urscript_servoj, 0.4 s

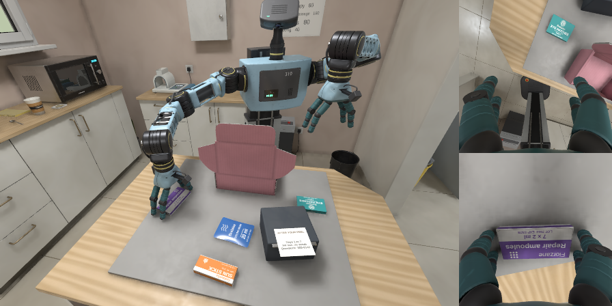R joints 71 59 -64 57 77 -93 33, 529 -515 922, -1 0 -100, 79 -61 0, 112, tips 19 -70 129, 19 71 128, -19 71 128, -19 -71 128. L joints 117 5 -100 59 -64 98 -36, 519 3 1128, 0 0 -100, 0 -100 0, 112, tips 19 66 131, 19 -66 131, -19 -66 131, -19 66 131. Torso joints 689. Base. Camera 1057 -396 1420, -83 12 -54, 18 98 -4
servoj([1.2450, 1.0338, -1.1215, 0.9882, 1.3371, -1.6210, 0.5699]) # right
rq_move(0) # right
set_thumb([0.019, -0.070, 0.129]) # right
set_index([0.019, 0.071, 0.128]) # right
set_middle([-0.019, 0.071, 0.128]) # right
set_ring([-0.019, -0.071, 0.128]) # right
servoj([2.0346, 0.0839, -1.7369, 1.0297, -1.1124, 1.7051, -0.6330]) # left
rq_move(0) # left
set_thumb([0.019, 0.066, 0.131]) # left
set_index([0.019, -0.066, 0.131]) # left
set_middle([-0.019, -0.066, 0.131]) # left
set_ring([-0.019, 0.066, 0.131]) # left
set_torso([0.689])
set_base([0.000, 0.000, 0.0000])

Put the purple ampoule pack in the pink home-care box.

servoj([1.2434, 1.0357, -1.1206, 0.9923, 1.3376, -1.6195, 0.5715]) # right
rq_move(25) # right
set_thumb([0.019, -0.058, 0.131]) # right
set_index([0.019, 0.058, 0.131]) # right
set_middle([-0.019, 0.058, 0.131]) # right
set_ring([-0.019, -0.058, 0.131]) # right
